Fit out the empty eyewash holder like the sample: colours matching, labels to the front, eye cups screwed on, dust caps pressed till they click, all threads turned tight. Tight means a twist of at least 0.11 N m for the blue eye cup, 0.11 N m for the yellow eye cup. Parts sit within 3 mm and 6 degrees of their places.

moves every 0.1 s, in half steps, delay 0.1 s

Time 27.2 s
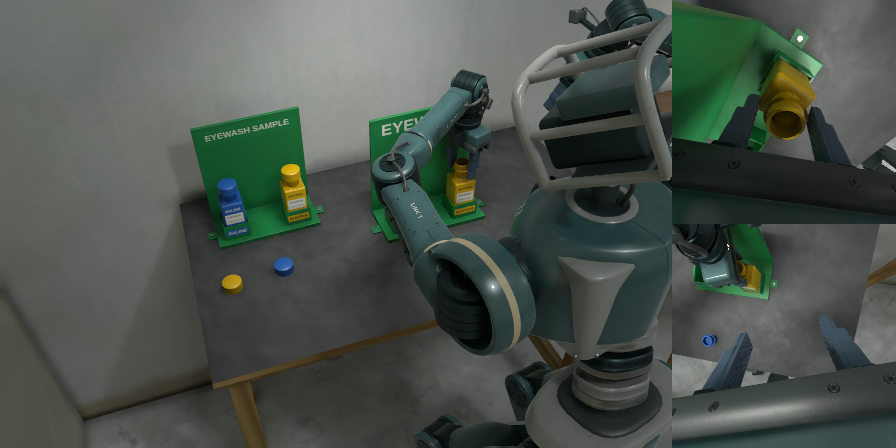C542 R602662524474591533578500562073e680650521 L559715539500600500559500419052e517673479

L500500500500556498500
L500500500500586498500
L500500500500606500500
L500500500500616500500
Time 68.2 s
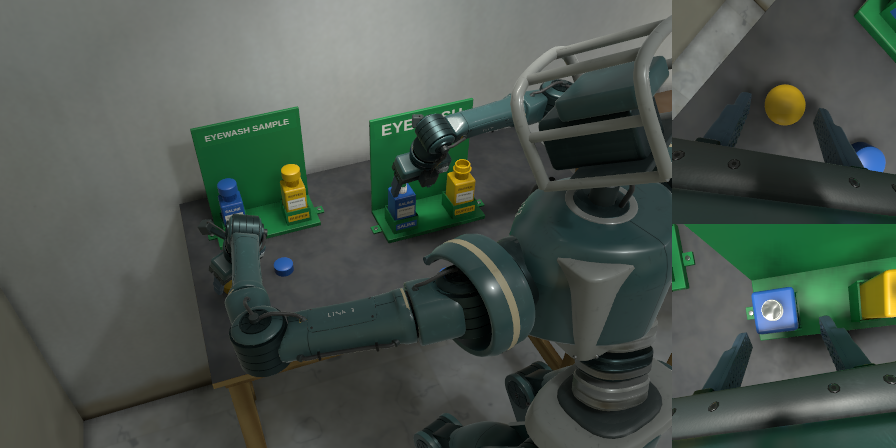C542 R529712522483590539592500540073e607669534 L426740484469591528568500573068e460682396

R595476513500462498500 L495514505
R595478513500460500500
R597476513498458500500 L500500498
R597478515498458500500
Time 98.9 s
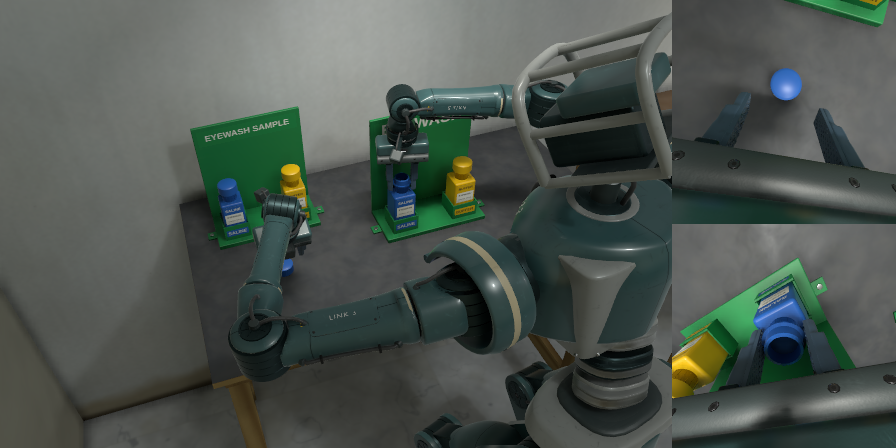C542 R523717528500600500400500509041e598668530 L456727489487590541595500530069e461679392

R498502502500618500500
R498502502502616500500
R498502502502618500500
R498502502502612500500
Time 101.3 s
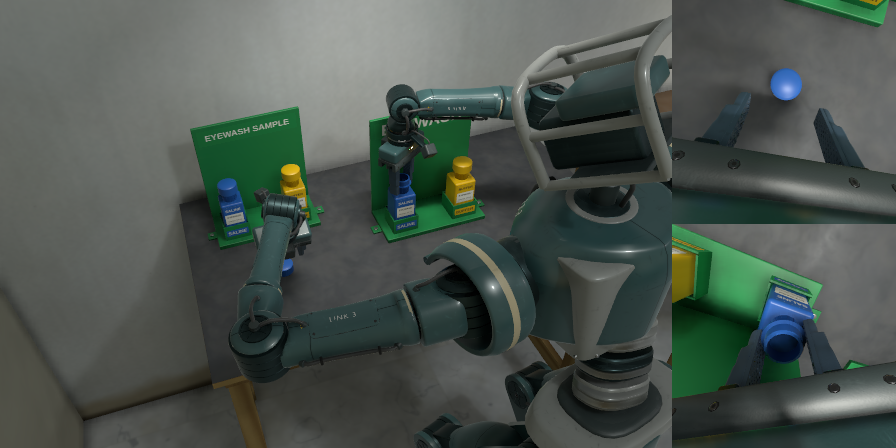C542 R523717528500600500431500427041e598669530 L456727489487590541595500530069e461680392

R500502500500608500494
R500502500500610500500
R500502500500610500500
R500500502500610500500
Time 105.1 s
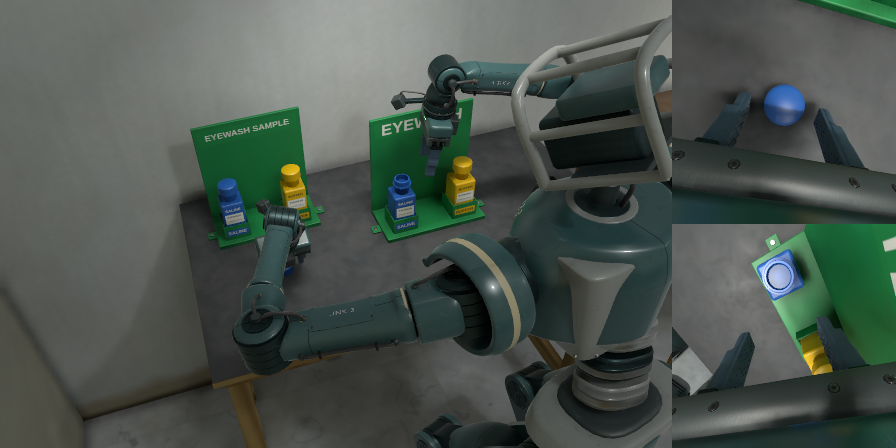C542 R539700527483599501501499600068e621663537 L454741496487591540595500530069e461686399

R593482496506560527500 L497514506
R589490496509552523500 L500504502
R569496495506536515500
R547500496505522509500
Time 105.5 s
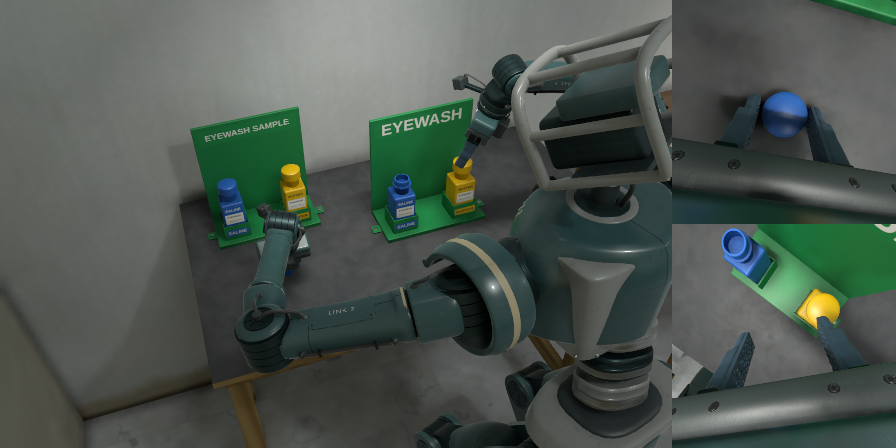C542 R559695525466593517544499590068e647663538 L453744498487591540595500530045e461687401

R522500499501510504500
R508500501
hold
hold
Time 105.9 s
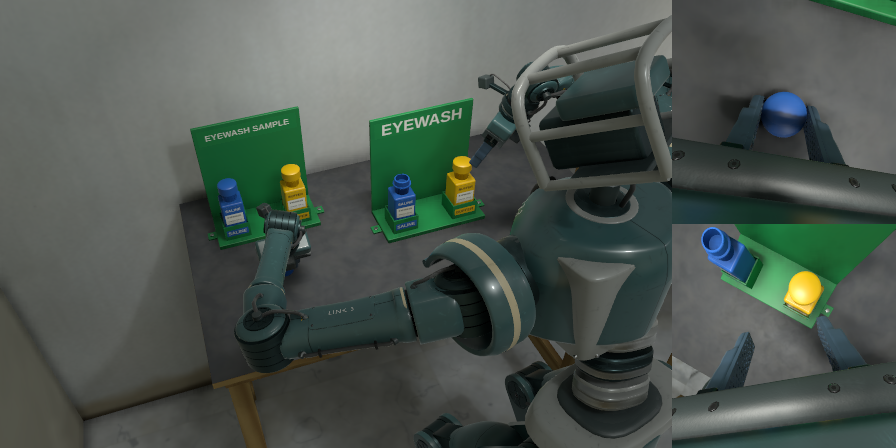C542 R565695525464590522553500585068e654664537 L454744498487591540595500530043e461687401

L504478501
L514454504
L539442511500502500500
L564442519500506500500
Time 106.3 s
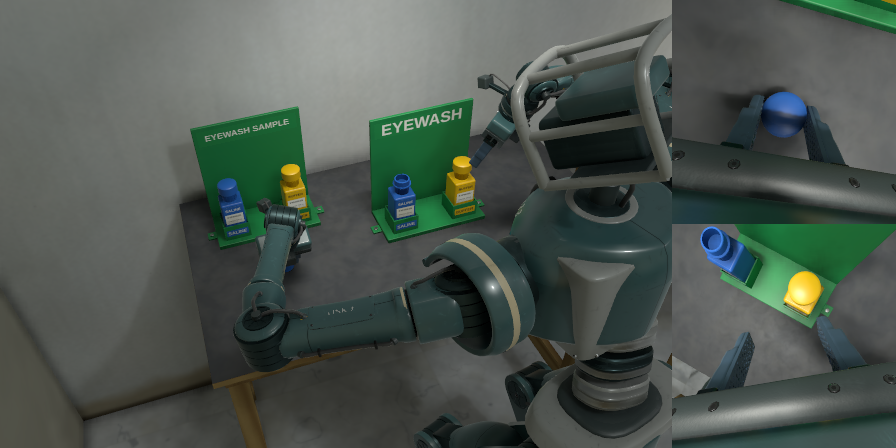C542 R565695525464591522553500585068e654664537 L455739498487590541595500530043e461686401

L580446523500508500500
L588452524500510500500
L590456524498510500500e500490544
L591456526498510498500e501486551
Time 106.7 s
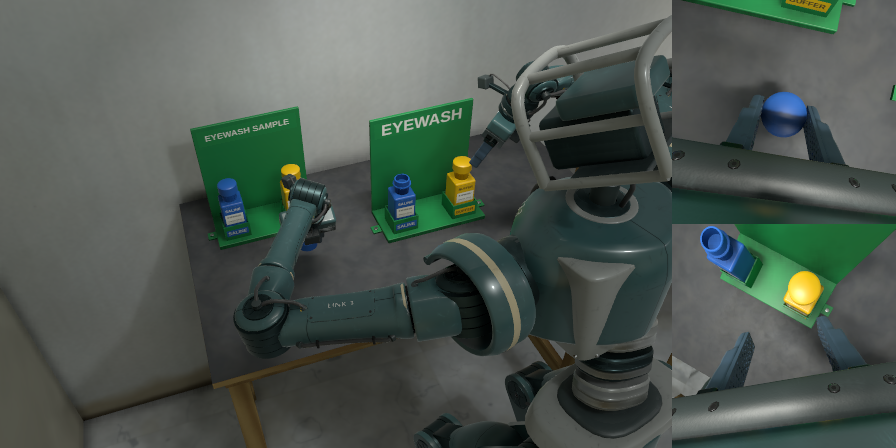C542 R565695525464591522553500585068e654664537 L471728502489590541597500525043e460684406

L591456526500512498500
L592456524500512500500
L590454524500512500500
L590456524500512500500
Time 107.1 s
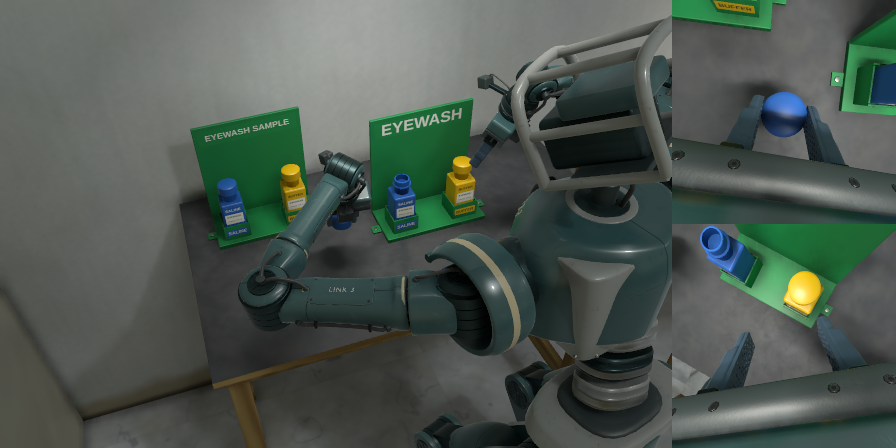C542 R565695525464591522553500585068e654664537 L490718508493591542599500517043e461682419

L592456524500510500500
L589456526500510498500
L584458523500510498500
L576462520500508500500
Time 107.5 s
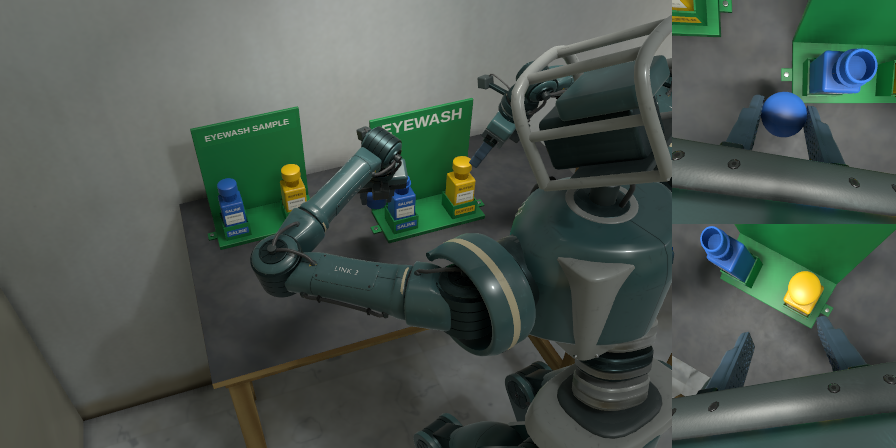C542 R565695525464591522553500585068e654664537 L510709513496591542600500509043e466678434

L560470516500506500500e524476548
L543480512
L519490507
L506496503
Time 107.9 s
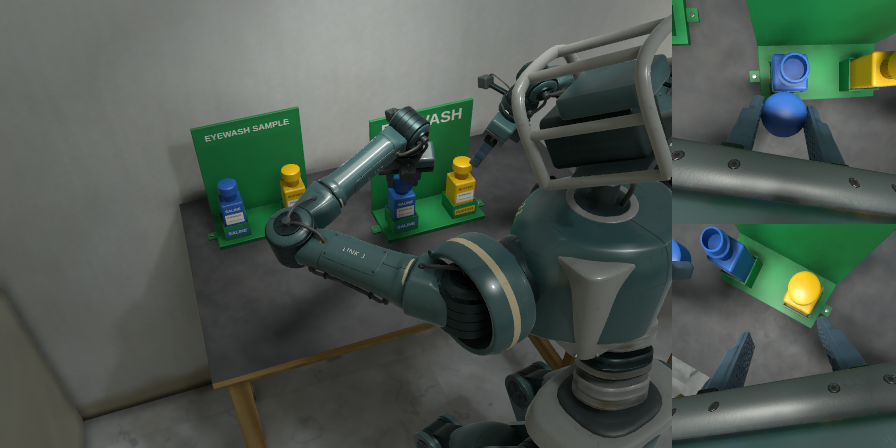C542 R565695525464591522553500585068e654664537 L523702516498591542600500505043e471674444

hold
L500500500
L500502502
L498504516
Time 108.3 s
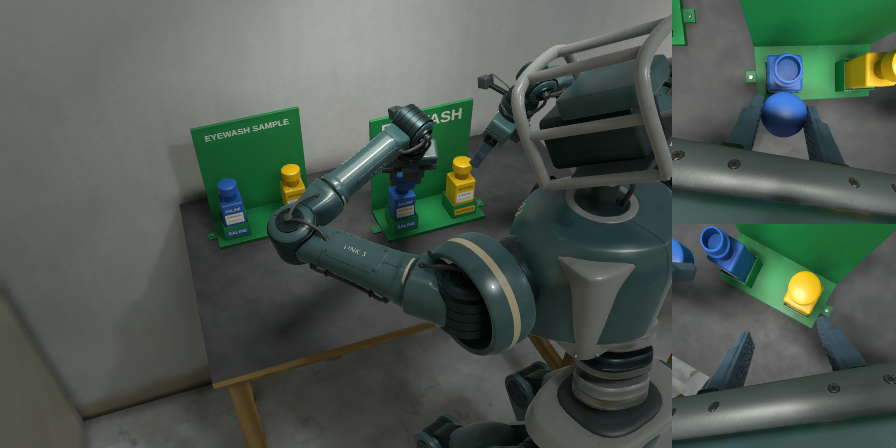C542 R565695525464591522553500585068e654664537 L524702517498591542600500505043e471674445

L497508534
L496512546
L496512548
L497510540
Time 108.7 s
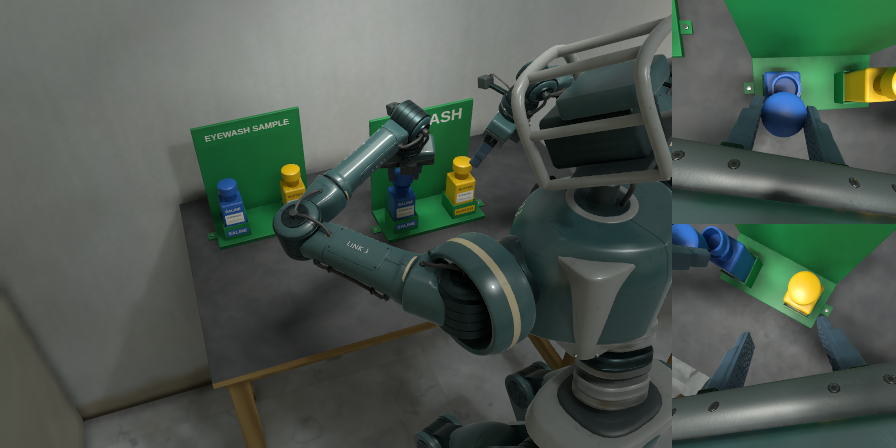C542 R565695525464591522553500585068e654664537 L523704524498591542600500505043e474674448

L498508530
L498504516
L499500506
hold
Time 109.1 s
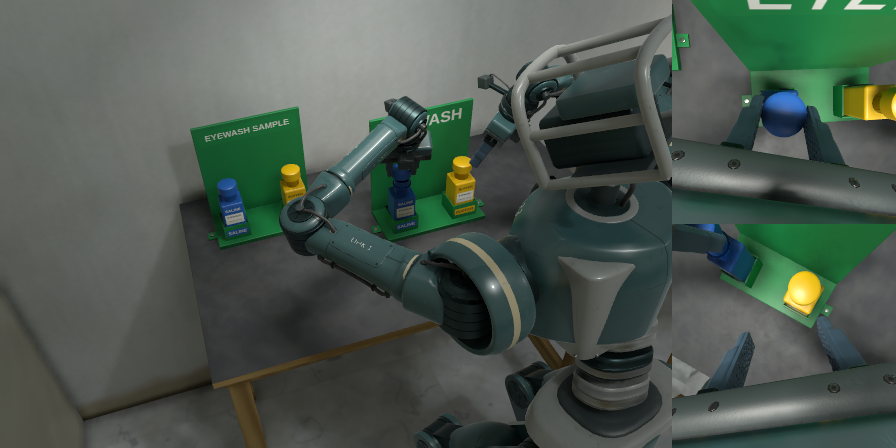C542 R565695525464591522553500585068e654664537 L523705529498591542600500505043e476675452

hold
L500502500
L500508500
L500512498
L500512498
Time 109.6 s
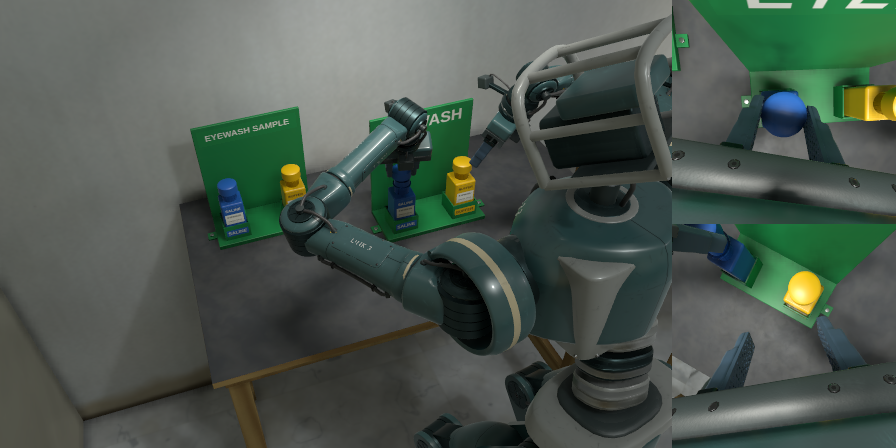C542 R565695525464591522553500585068e654664537 L523706530498591542600500505043e476675452

L500510500
L500512500
L500512500
L500512500
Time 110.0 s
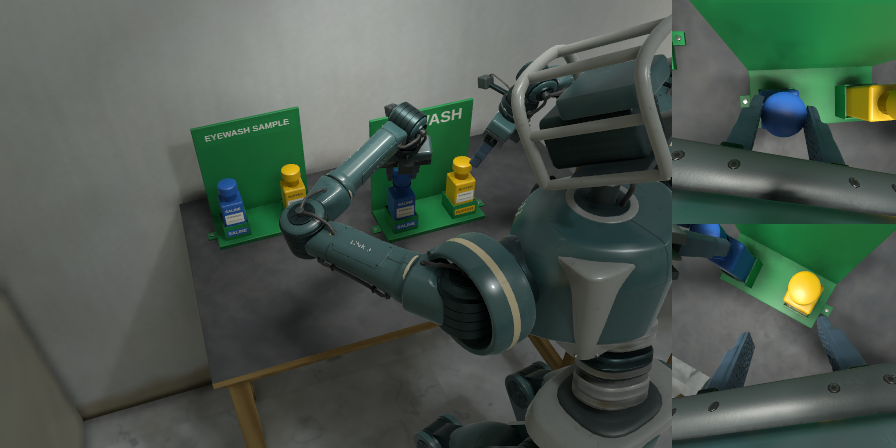C542 R565695525464591522553500585068e654664537 L523708529498591542600500505043e476677451

L500512500
L500512500
L500512500
L500514500
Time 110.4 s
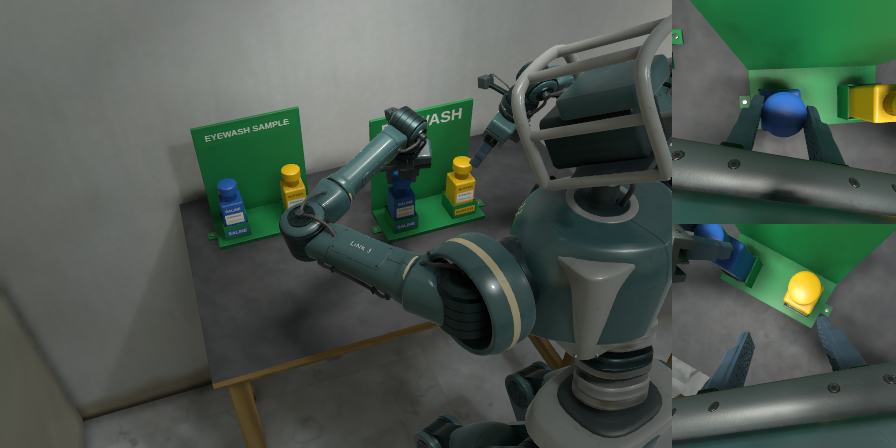C542 R565695525464591522553500585068e654664537 L523710529498591542600500505043e476678451

L500520500
L500524500
L500528500
L500532500
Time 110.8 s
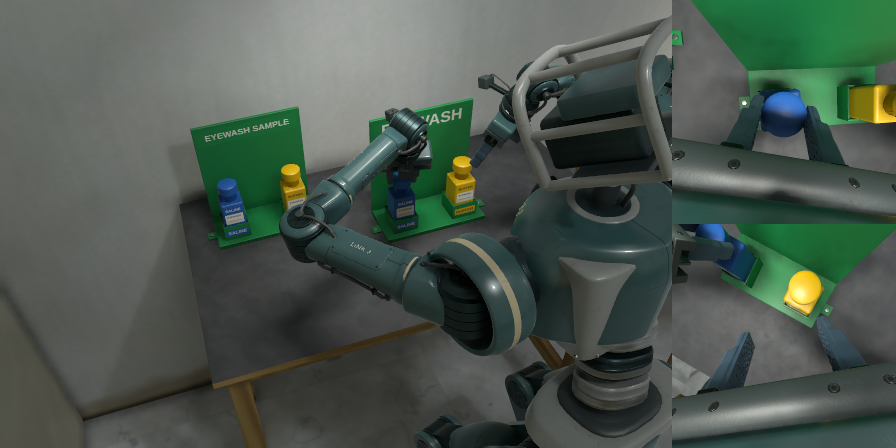C542 R565695525464591522553500585068e654664537 L523710529498590543600500505043e476678451

L500536500
L500502502498500500500
hold
L500502502
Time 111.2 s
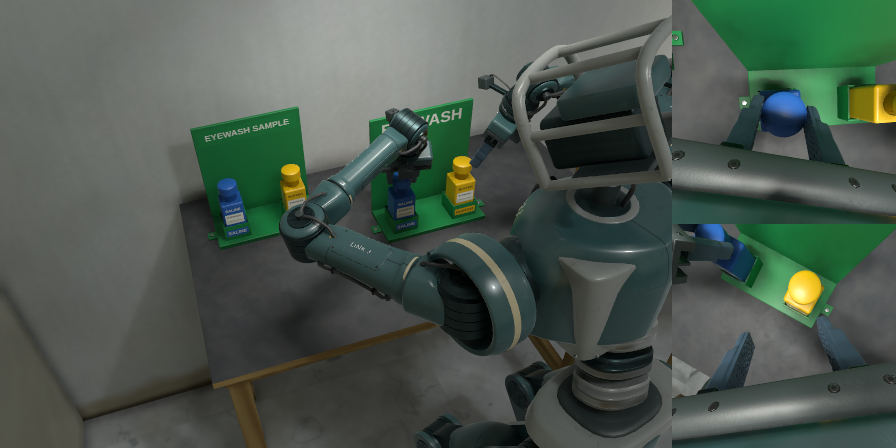C542 R565695525464591522553500585068e654664537 L523710530498590543600500504043e476678451

hold
hold
hold
L500502500498500500523
hold
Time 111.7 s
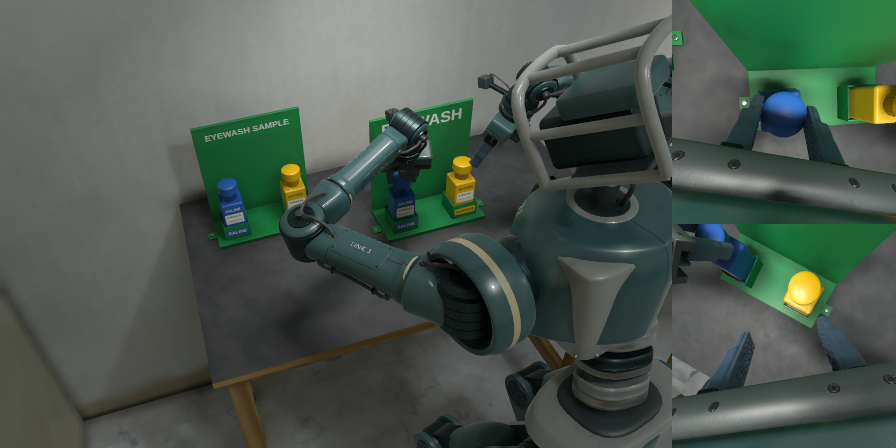C542 R565695525464591522553500585068e654664537 L523710530498590543600500505043e476678451

L500500500
hold
hold
hold
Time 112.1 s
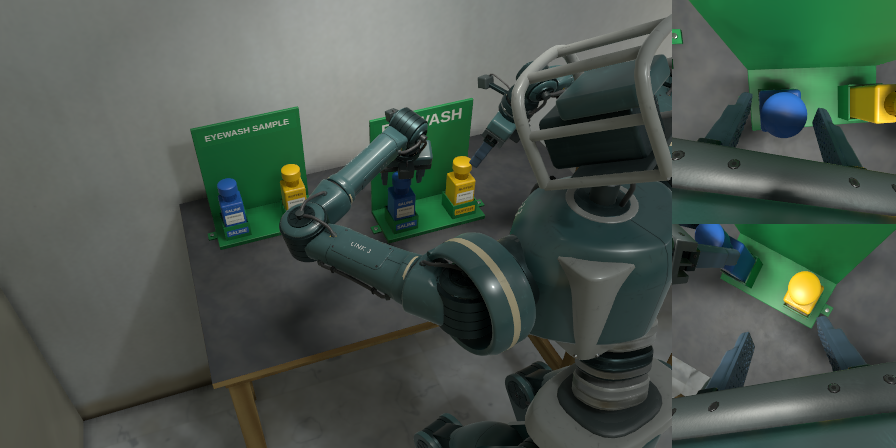C542 R565695525464591522553500585068e654664537 L523711530498590543600500505066e476678451

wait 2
L499482492
L500464482500500500503
L502444470500502500500
L501432462498506500500
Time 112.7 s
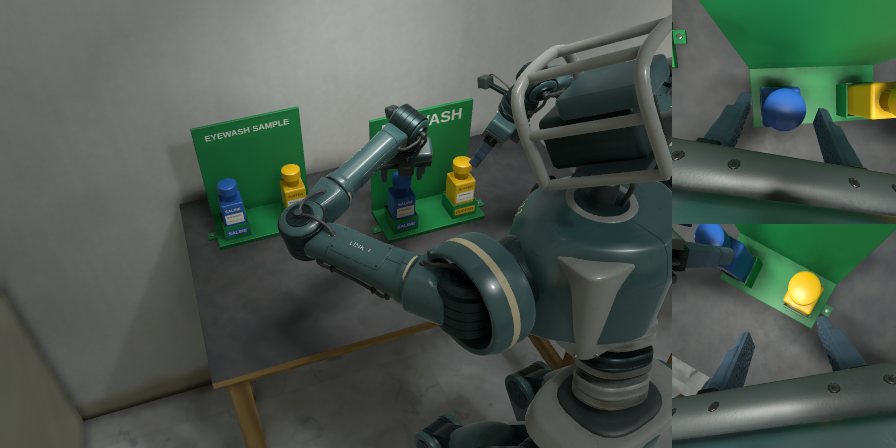C542 R565695525464591522553500585068e654664537 L523707528498590543600500505069e475676450

L502424458498508500500
L502422456500508500500
L502428458500508500500
L503438464500508500500
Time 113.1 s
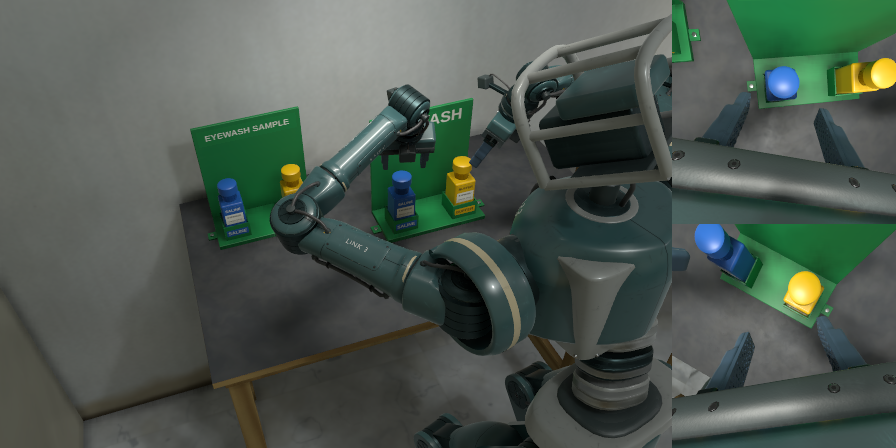C542 R565695525464591522553500585068e654664537 L523691519500591543600500500069e473669447

L502452474500506500500
L500468482
L501484492498502500500
hold
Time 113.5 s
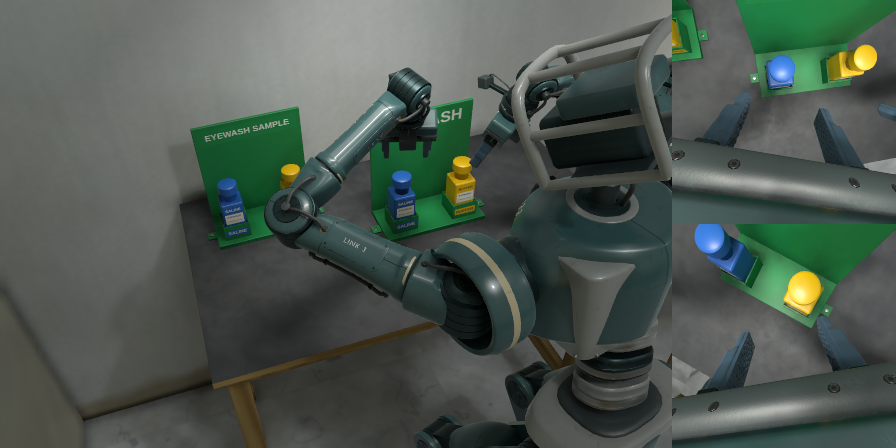C542 R565695525464591522553500585068e654664537 L524681512502590543600500495069e472664445

L500500500
hold
hold
hold
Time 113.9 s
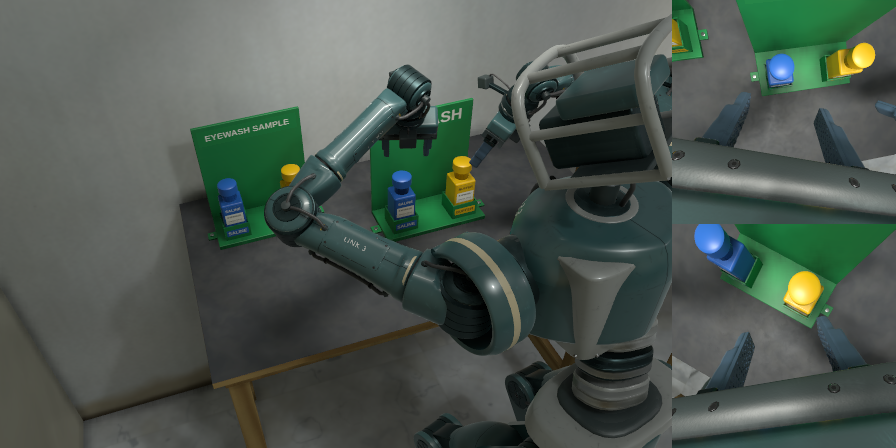C542 R565695525464591522553500585068e654664537 L524680512502591542600500495069e472663445

hold
hold
hold
hold
